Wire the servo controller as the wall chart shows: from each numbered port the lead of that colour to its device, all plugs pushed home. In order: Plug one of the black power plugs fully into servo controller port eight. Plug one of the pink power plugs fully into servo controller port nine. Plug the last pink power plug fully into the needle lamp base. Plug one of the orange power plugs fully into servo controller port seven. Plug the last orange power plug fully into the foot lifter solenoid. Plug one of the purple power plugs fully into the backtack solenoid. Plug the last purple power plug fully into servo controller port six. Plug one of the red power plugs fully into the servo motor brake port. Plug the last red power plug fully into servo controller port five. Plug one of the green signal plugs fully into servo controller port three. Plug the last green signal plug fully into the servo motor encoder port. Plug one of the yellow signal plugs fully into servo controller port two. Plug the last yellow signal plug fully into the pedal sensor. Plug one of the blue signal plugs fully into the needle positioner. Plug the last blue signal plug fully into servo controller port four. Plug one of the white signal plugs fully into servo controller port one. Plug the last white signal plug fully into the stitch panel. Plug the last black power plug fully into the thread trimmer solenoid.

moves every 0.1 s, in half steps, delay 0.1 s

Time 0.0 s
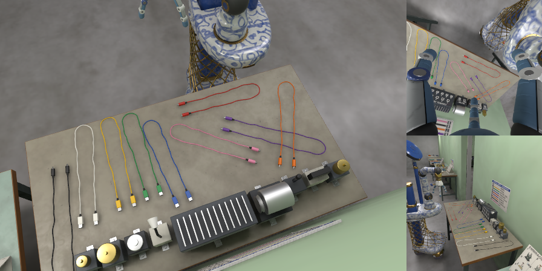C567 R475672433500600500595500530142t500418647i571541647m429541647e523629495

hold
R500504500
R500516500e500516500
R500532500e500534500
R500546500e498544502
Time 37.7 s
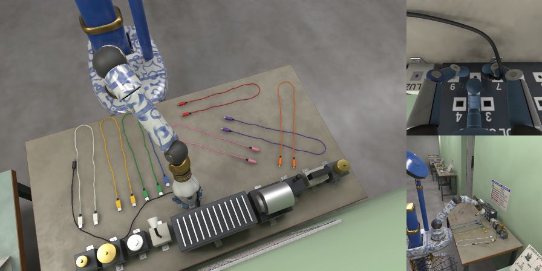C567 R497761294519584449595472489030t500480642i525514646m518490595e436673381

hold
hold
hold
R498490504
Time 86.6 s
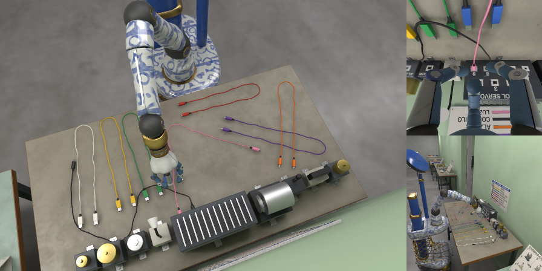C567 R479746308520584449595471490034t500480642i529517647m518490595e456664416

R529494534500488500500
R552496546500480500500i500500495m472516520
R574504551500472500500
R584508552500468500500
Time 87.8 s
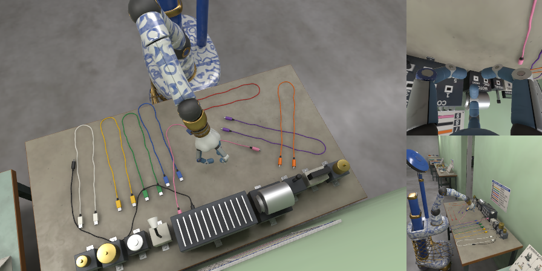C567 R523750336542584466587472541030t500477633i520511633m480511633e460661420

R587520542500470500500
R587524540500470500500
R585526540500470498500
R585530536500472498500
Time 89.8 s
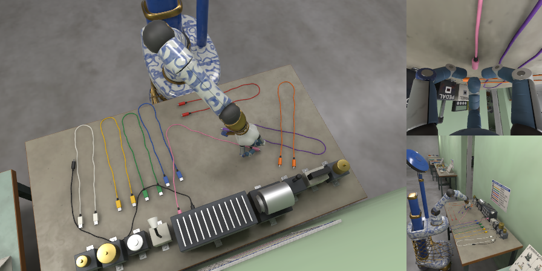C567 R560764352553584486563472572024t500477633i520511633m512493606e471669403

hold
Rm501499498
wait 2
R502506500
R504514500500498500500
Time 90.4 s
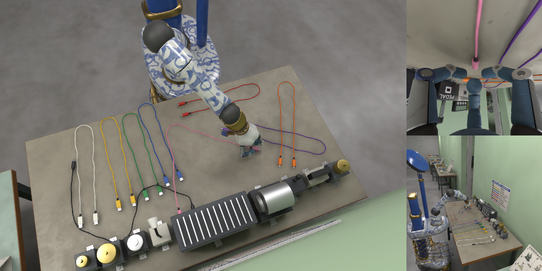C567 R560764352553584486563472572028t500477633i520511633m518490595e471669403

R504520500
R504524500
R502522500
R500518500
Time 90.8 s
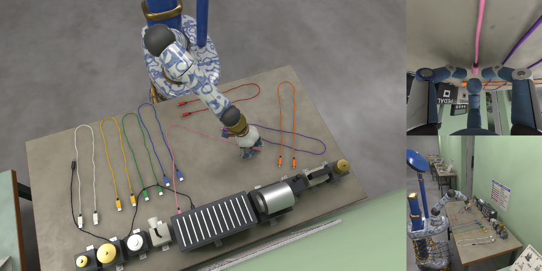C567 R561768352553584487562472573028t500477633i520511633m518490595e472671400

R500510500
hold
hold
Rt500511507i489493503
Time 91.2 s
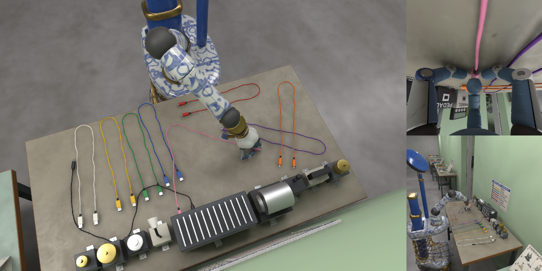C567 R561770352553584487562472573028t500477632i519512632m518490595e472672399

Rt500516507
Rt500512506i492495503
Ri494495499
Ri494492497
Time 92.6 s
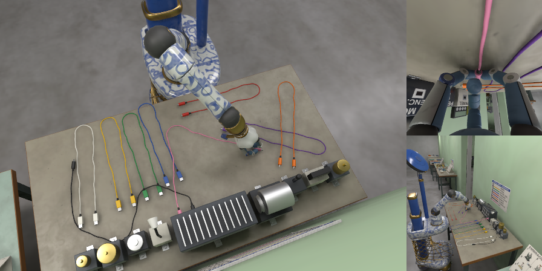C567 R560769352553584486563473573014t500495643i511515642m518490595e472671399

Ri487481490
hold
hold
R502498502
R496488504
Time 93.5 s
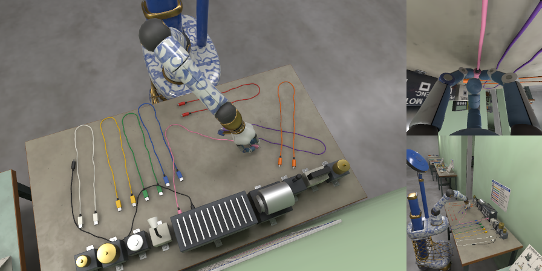C567 R556763354553584486563473573014t500492645i510513642m518490595e468669404

R485412485500514500500
R476406476502522500500t500513492
R467412466502528500500i490484491
R459420461500532500500
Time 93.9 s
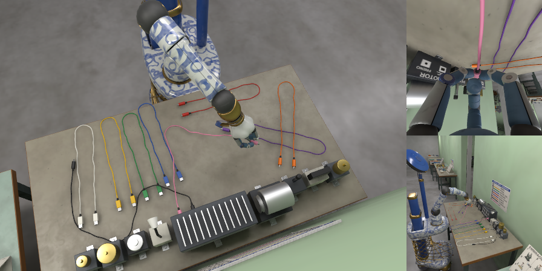C567 R552744349551584480571472564014t500493645i510513642m518490595e466662415

R453430457500534500500
R449440456500536500500
R442450450500536500500
R436454449500536500500
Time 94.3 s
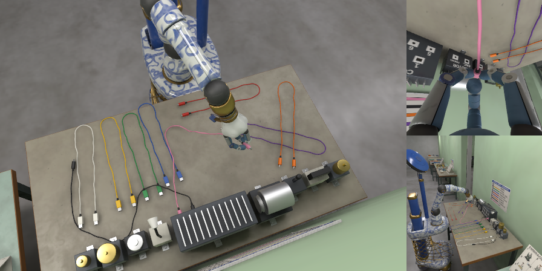C567 R541730340544584468585472544014t500493645i510513642m518490595e469657425

R426460445500536500500
R420468444500534500500
R413476442500532500500
R412484444500528502500
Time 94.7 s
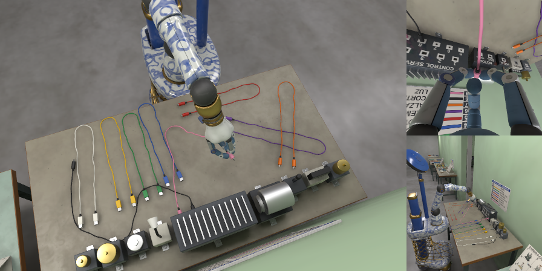C567 R525722328535584458594472521014t500493645i510513642m518490595e470656427

R410490447500524502500
R408498449500522502500
R408506449498520500500
R408512451498518500500
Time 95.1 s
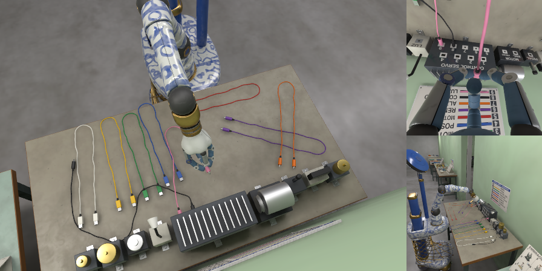C567 R505720316526585454596472504014t500493645i510513642m518490595e466658424

R408518453500516502500
R409526457500512502500
R411532461500510500500
R411536463500508500500
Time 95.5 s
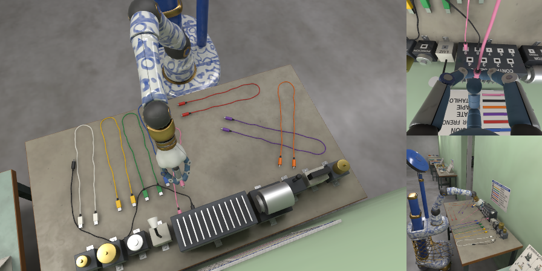C567 R485725306521585451596473495014t500493645i510513642m518490595e460662418

R413544462498506500500
R417552464498504500500e453536467
R425562468e453538467
R438568471e462538469
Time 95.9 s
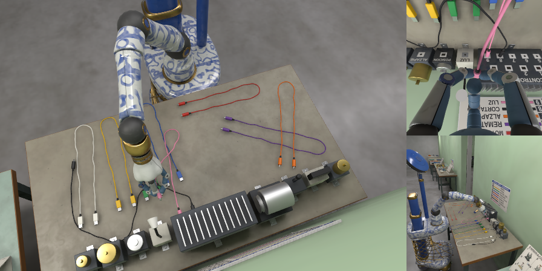C567 R467735298520585450596472491014t500493645i510513642m518490595e451668411

R465554483500500502500e476526478
R487534493
R500514500
hold
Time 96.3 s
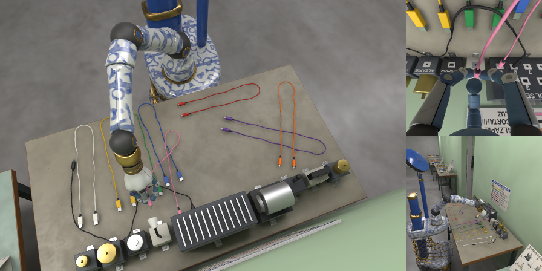C567 R460746295520585451596473491014t500493645i510513642m518490595e445675406

hold
hold
hold
R503520490498496498500
R507542481498494498500
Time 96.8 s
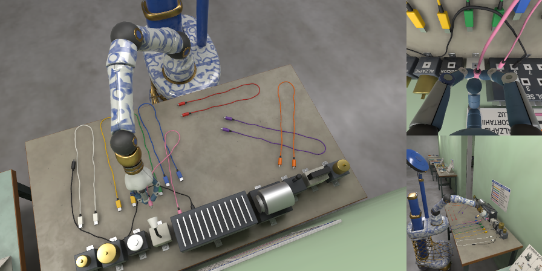C567 R461746295519585450596473491014t500493645i510513642m518490595e445674406

R508558475498494498500
R512558473496496500500
R512550469
R512538469498498500500
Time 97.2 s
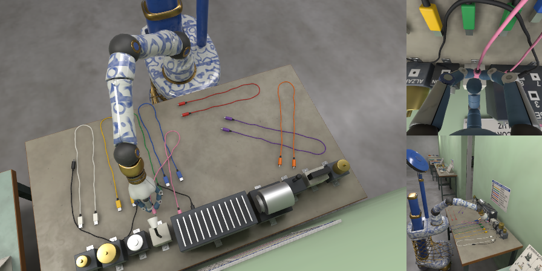C567 R463758289522584450596472496014t500493645i510513642m518490595e443681400

R510522473
R508508477
R507500485
R503500490
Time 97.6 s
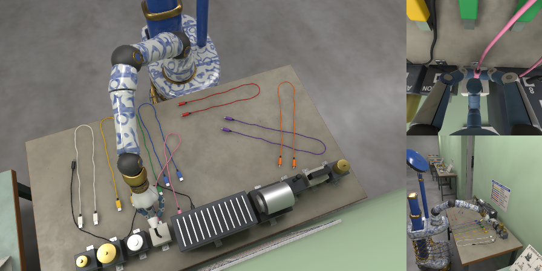C567 R465762284523583450596472497014t500493645i510513642m518490595e444686394

R502500496
hold
hold
hold
hold
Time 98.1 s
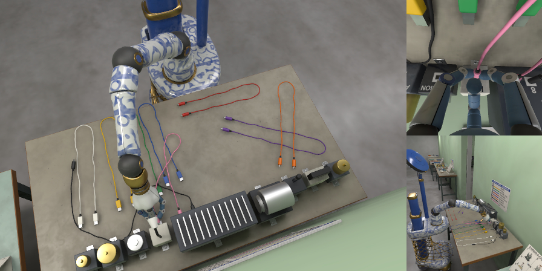C567 R465762283523583449596472497014t500493645i510513642m518490595e445687393

hold
R500498498
R500498494
R502500494
R504500494
R506498494
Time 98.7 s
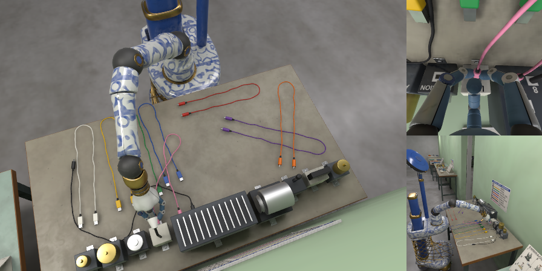C567 R465762282522583449596472496014t500493645i510513642m518490595e445688392

R509498489
R513498487
R511500487
hold
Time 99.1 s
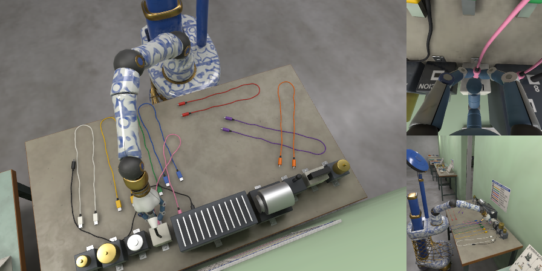C567 R466762281522583450596472496014t500492646i511511642m518490595e446689391

hold
hold
Rt500487500i514508500
R508500493500500498500t500481501i517506501
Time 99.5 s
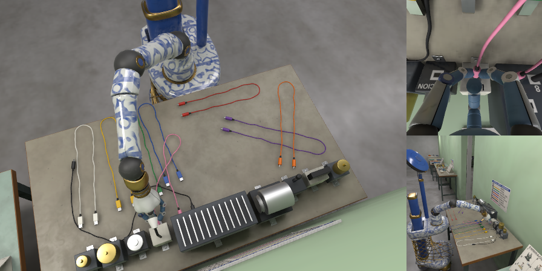C567 R466762280522583450596472496014t500491645i512511642m518490595e446689391

Rt500481500i519506502
Rt500498497i511503503
Rt500510496i501500503
Rt500513497i496498503
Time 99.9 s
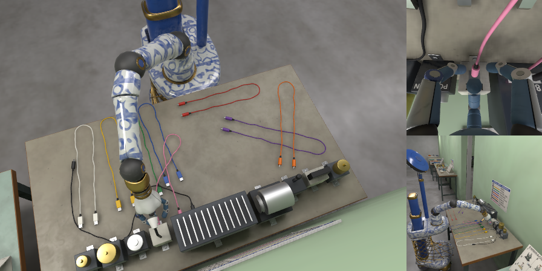C567 R467762280523583450596471496037t500474645i529517644m518490595e446689390

Rt500509499i495498502
Ri496498501
Ri498499500
Rt500502498
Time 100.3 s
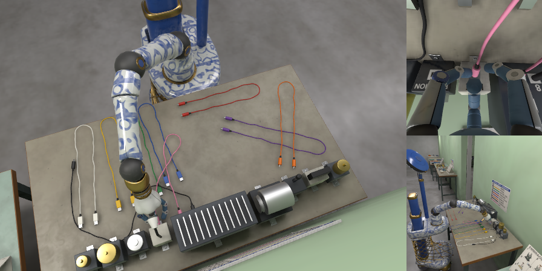C567 R467762280523583450596471496026t500488642i525515647m518490595e446689390

Rt500504495
Rt500501496
R500500502t500500496
R497500512500504500500t500500495
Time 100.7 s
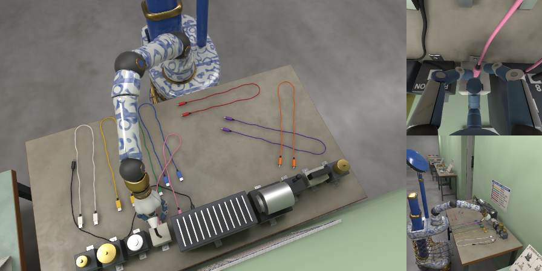C567 R467762280523583450596471496024t500489638i525514647m518490595e446689390

R494500521502508500500t500503494
R492500523502510500500t500506494
R492502521502508500500t500502503
R493500513t500498507
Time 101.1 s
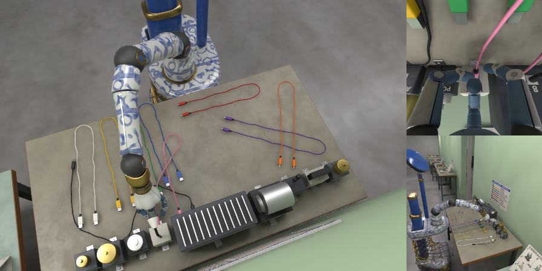C567 R466762284520584449595471491021t500493632i525514647m518490595e446686393

R498500506t500496508
Rt500497505
R500500500t500498503
Rt500506502i492495500
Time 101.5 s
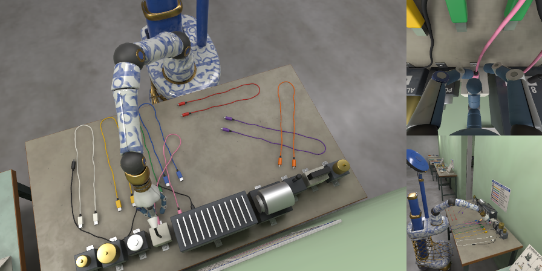C567 R465762285520584449595471490024t500489641i525514647m518490595e446684394

Rt500506501i483490497
Ri482490496
Rt500504499i482489494
Rt500508493i481489491
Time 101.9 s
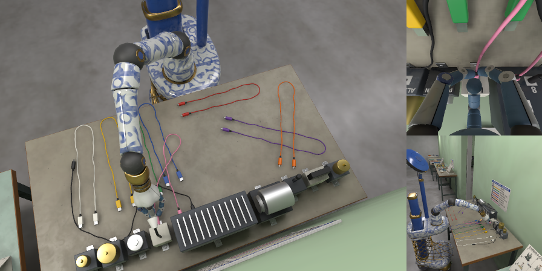C567 R465762285520584449595471490012t500493643i512507646m518490595e446685394

Rt500507493i481488489
hold
Rt500509492i483489489
Rt500513490
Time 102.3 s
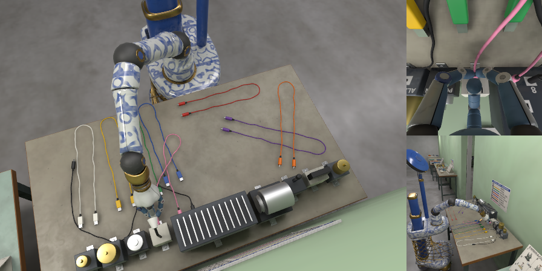C567 R465762285520584450595471490010t500492641i509506646m518490595e446684394

Rt500516488
hold
hold
R504496494t500503502
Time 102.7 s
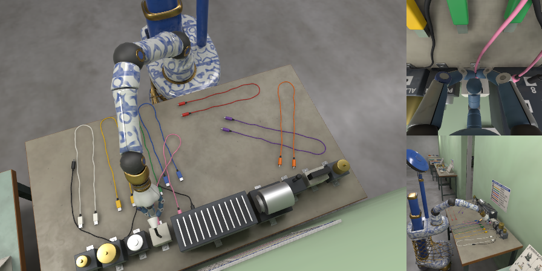C567 R465762285520584450595471490009t500494640i508507645m518490595e446684394

R505496492t500507500
R509496487t500511496
R509498485t500517489
R513498483
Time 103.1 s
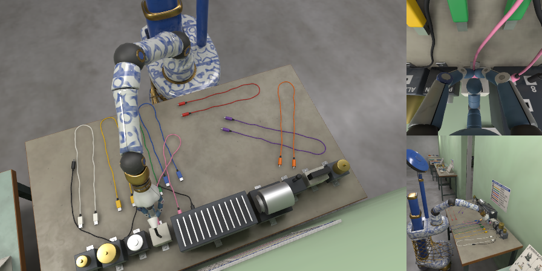C567 R465762285520584450595472489010t500491644i508505645m518490595e447685394

R515498481
R515500481
hold
hold
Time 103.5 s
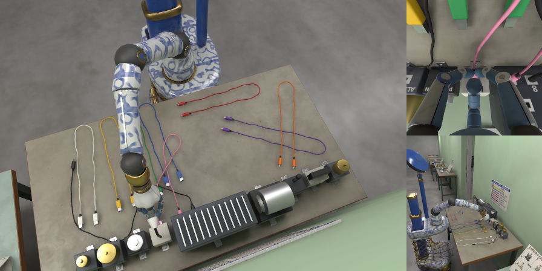C567 R465762284519585451595472489010t500491644i509504646m518490595e447685393

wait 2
R511500487
R509502491
R510504495
R510506497
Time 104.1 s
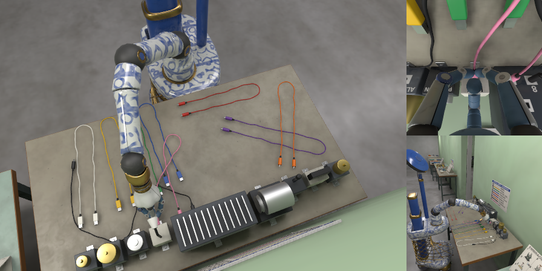C567 R465762285519585450595472489010t500492644i509505646m518490595e447685393

R510506495
R510506493
R511506489
R511504487
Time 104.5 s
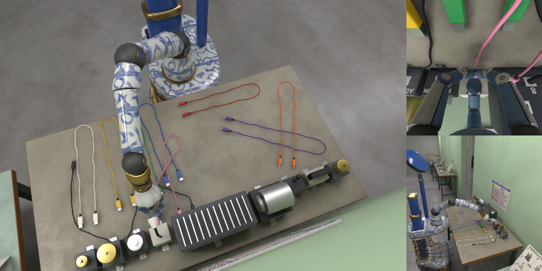C567 R466763285519584450595472489009t500493643i507507645m518490595e447685394

R513502485
R513500481
R515500481
R513500481
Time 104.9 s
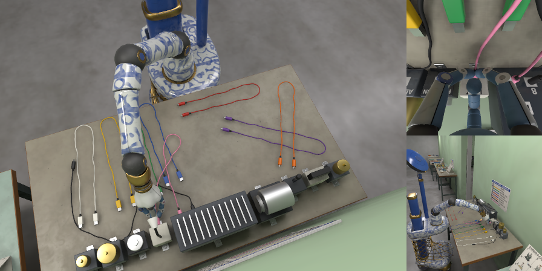C567 R466763285519585450595472489010t500492643i508506646m518490595e447685393

R513500481
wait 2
R511498483
R509496483
R509496481
R511496481
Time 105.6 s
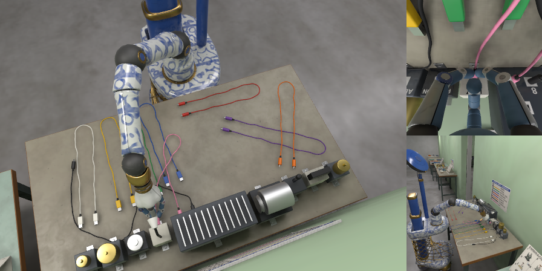C567 R466763285519585451595472489010t500492644i509505646m518490595e447685393

R510496479
hold
hold
R511498481
